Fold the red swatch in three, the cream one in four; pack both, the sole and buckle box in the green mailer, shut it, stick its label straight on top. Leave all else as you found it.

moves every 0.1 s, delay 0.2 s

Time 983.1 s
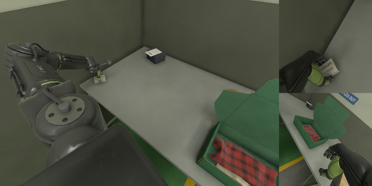C548 R628605194504598517520482596044t515517624i521577625m504577625r487577621l472579610e568549115 L429645412500600501528501404044t516485624i521426625m504426625r487426622l472430609e413554329 E552548

L500474499
L501464498e486500483
L506457495500502500500
L513453491500504500500
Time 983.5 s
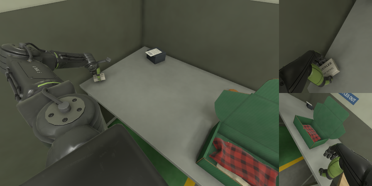C548 R628605194504598517520482596044t515517624i521577625m504577625r487577621l472579610e568549114 L429634412500600501528501404044t516485624i521426625m504426625r488427622l472430609e409553324 E552548

L524450485500506500500t499477496
L533447478500508500500
L539447474499510500500e493499487
L541450472499510500500e494502493
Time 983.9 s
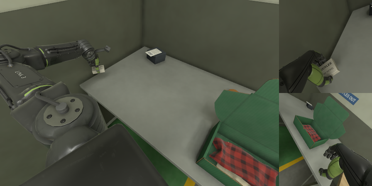C548 R628605194504598517520482596044t515517624i521577625m504577625r487577621l472579610e568549115 L437615408500600502521502402044t516485624i521426625m504426625r488427622l472430609e404552317 E552548

L544453470500510500500
L545456468499510499500
L547460466499510499500
L549463465499511500500
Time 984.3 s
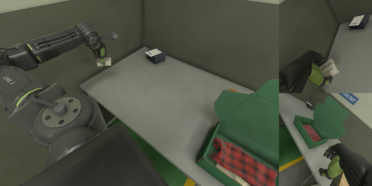C548 R628606194504598517520482596044t515517624i521577625m504577625r487577621l472579610e568549115 L455594395500600502506502400044t515485624i521427625m504426625r488427622l472430609e402552315 E552548

L550467463499511500500e514502520
L552470460499511500500e520503525
L553475459499510500500
L554479459499510500500
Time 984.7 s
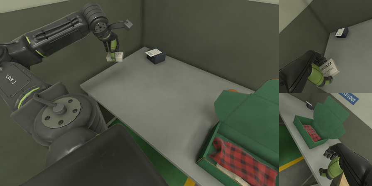C548 R628606194504598517520482596044t515517624i521577625m504577625r487577621l472579610e568550115 L475578379500600502490502400044t515485624i521427625m504426625r488427622l472430609e408552323 E552548

L555484458499510499500
L555488456499510499500
L555492455499510500500
L555495455499510500500
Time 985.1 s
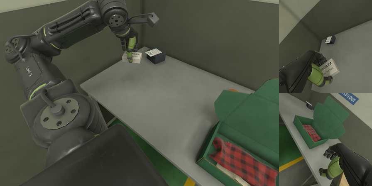C548 R628605194504598517520482596044t515517624i521577625m504577625r487577621l472579610e568549115 L498570360500600502475502403044t515485624i521427625m504426625r488427622l472430609e423550339 E552548

L554499455499509500500e565489529
L553502454500509500500e567480520
L552505453500509500500e565471511
L552508453499509499500e563466502
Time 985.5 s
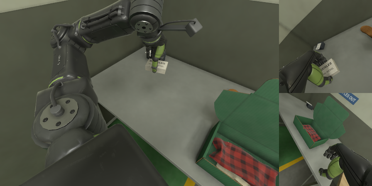C548 R628606194504598517520483596044t515517624i521577625m504577625r487577621l472579610e568549115 L522568340500600501462501408044t515485624i521427625m504426625r488427622l472430609e452545351 E552548

L551511454499508499500e561462494
L550514454500508500500e562462487
L549516454500508500500e565474482
L549518455499508499500e565491480
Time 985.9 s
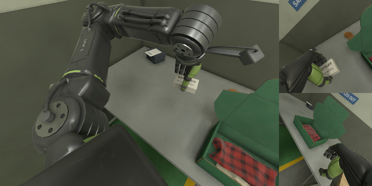C548 R628606194504598517520483596044t515517624i521577625m504577625r487577621l472579610e567550115 L544573320500600501450501413044t515485624i521427625m504426625r488427622l472430609e480528350 E552548

L549521455499508499500e565501476
L547523456499508499500e561507472
L546524457499507499500t498477496i499512498e556512469
L546525456500507499500e553515466
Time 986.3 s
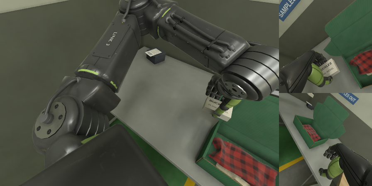C548 R627606194504598517520483596044t515517624i521577625m504577625r487577621l472579610e567549115 L568583297500600501439501421044t515485624i521427625m504426625r488427622l472430609e508527339 E552548

L545527456500507499500e548517463
L545529456499507499500e544523461
L545531457499507499500e539535462
L544532458499507499500e535549461
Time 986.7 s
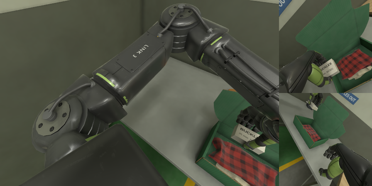C548 R627606194504598517520482596044t515517624i521577625m504577625r487577621l472579610e567549115 L589595278500600501432501427044t514486624i521427626m504426625r488426622l472430609e530534323 E552548

L543532459499506499500t501476495m501507498r500504499e530559459
L539530463500505499500e521549458
L529525472500504499500e515533462
L519516482499503499500e508523474
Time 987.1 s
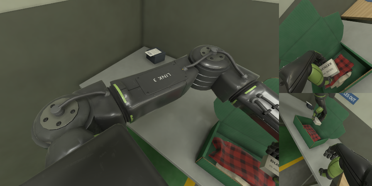C548 R627605194504598517520483596044t515517624i521577625m504577625r487577621l472579610e567549115 L606607262500600501426501433044t514486624i521427626m504426625r487426622l472430609e543555305 E552548

L509508492e503514487
Le501506495
hold
hold
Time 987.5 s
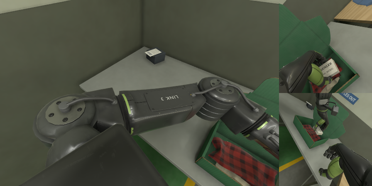C548 R627606194504598517520482596044t515517624i521577625m504577625r487577621l472579610e567549115 L614614255501600501423501436044t514485624i521427626m504426625r487426622l472430609e545561299 E552548

hold
hold
L498499501
L497499501
L497498501
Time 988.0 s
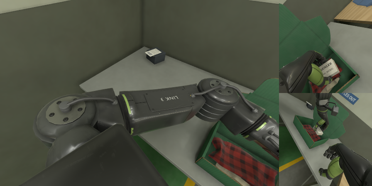C548 R627606194504598517520482596044t515517624i521577625m504577625r487577621l472579610e567549115 L614614255501600500423501436044t514485624i521427626m504426625r487426622l472430609e544562299 E552548

Lt502477496
hold
hold
L498499500 E496500
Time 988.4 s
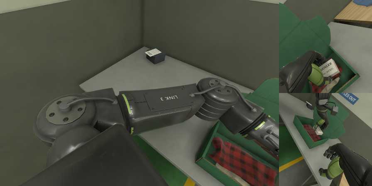C548 R627606194504598517520482596044t515517624i521577625m504577625r487577621l472579610e567549115 L613614255501600500423501436044t515486624i521427626m504426625r487426622l472430609e544562299 E552548

E478502
E448504
E414508
E385510
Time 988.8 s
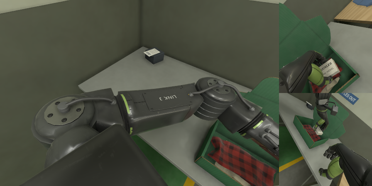C548 R630606205502598517512482598044t515517624i521577625m504577625r487577621l472579610e576549121 L610614264501600500429501430044t515486624i521427626m504426625r487427622l472430609e538561303 E548548

E366512
E358512
E362512
E379511
